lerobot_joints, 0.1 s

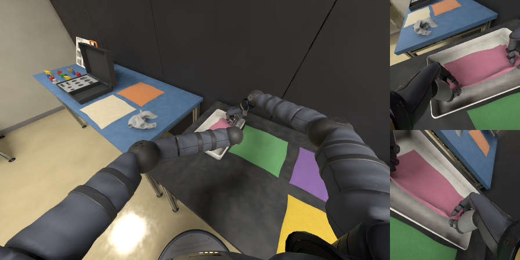R joints 76 41 -88 54 101 -53 -42, 676 -321 30, -4 -16 -99, 67 73 -15, 3, tips 14 34 124, 16 60 126, 7 43 71, -10 41 61, -21 39 56. L joints 68 -18 -91 62 35 -91 138, 540 -194 30, 18 -34 -92, -66 -73 14, 1, tips 16 -36 125, 16 -60 126, 6 -44 69, -10 -41 61, -21 -40 55. Torso joints 686. Base. Head -8 46. Camera 130 -12 579, 69 -10 -72, -14 -99 0
{"right_j1.pos": 76.2, "right_j2.pos": 40.8, "right_j3.pos": -88.1, "right_j4.pos": 54.0, "right_j5.pos": 101.2, "right_j6.pos": -52.9, "right_j7.pos": -42.3, "right_grip.pos": 3, "right_thumb_x.pos": 14.3, "right_thumb_y.pos": 33.9, "right_thumb_z.pos": 123.9, "right_index_x.pos": 15.6, "right_index_y.pos": 59.7, "right_index_z.pos": 125.8, "right_middle_x.pos": 6.5, "right_middle_y.pos": 43.5, "right_middle_z.pos": 70.5, "right_ring_x.pos": -9.9, "right_ring_y.pos": 40.5, "right_ring_z.pos": 61.4, "right_little_x.pos": -21.2, "right_little_y.pos": 38.7, "right_little_z.pos": 55.8, "left_j1.pos": 68.4, "left_j2.pos": -17.5, "left_j3.pos": -91.1, "left_j4.pos": 62.2, "left_j5.pos": 34.9, "left_j6.pos": -90.7, "left_j7.pos": 138.4, "left_grip.pos": 1, "left_thumb_x.pos": 15.7, "left_thumb_y.pos": -35.6, "left_thumb_z.pos": 124.6, "left_index_x.pos": 16.0, "left_index_y.pos": -60.1, "left_index_z.pos": 125.9, "left_middle_x.pos": 6.2, "left_middle_y.pos": -43.6, "left_middle_z.pos": 69.5, "left_ring_x.pos": -9.9, "left_ring_y.pos": -40.9, "left_ring_z.pos": 61.2, "left_little_x.pos": -21.3, "left_little_y.pos": -40.1, "left_little_z.pos": 55.0, "t1.pos": 686.0, "forward.pos": 0.0, "left.pos": 0.0, "turn_left.pos": 0.0, "pan.pos": -8.1, "tilt.pos": 45.9}

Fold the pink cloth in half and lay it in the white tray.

{"right_j1.pos": 76.2, "right_j2.pos": 41.1, "right_j3.pos": -88.1, "right_j4.pos": 54.3, "right_j5.pos": 101.2, "right_j6.pos": -52.9, "right_j7.pos": -42.3, "right_grip.pos": 18, "right_thumb_x.pos": 15.1, "right_thumb_y.pos": 24.5, "right_thumb_z.pos": 124.3, "right_index_x.pos": 14.3, "right_index_y.pos": 70.1, "right_index_z.pos": 125.2, "right_middle_x.pos": 6.5, "right_middle_y.pos": 43.5, "right_middle_z.pos": 73.3, "right_ring_x.pos": -9.9, "right_ring_y.pos": 40.0, "right_ring_z.pos": 65.7, "right_little_x.pos": -20.8, "right_little_y.pos": 39.3, "right_little_z.pos": 59.2, "left_j1.pos": 68.3, "left_j2.pos": -17.7, "left_j3.pos": -91.1, "left_j4.pos": 62.2, "left_j5.pos": 34.8, "left_j6.pos": -90.7, "left_j7.pos": 138.5, "left_grip.pos": 18, "left_thumb_x.pos": 14.8, "left_thumb_y.pos": -24.6, "left_thumb_z.pos": 123.6, "left_index_x.pos": 14.4, "left_index_y.pos": -68.6, "left_index_z.pos": 124.9, "left_middle_x.pos": 6.2, "left_middle_y.pos": -43.3, "left_middle_z.pos": 73.6, "left_ring_x.pos": -9.9, "left_ring_y.pos": -40.7, "left_ring_z.pos": 63.0, "left_little_x.pos": -21.0, "left_little_y.pos": -38.9, "left_little_z.pos": 59.2, "t1.pos": 686.0, "forward.pos": 0.3, "left.pos": 0.0, "turn_left.pos": 0.0, "pan.pos": -8.0, "tilt.pos": 45.9}
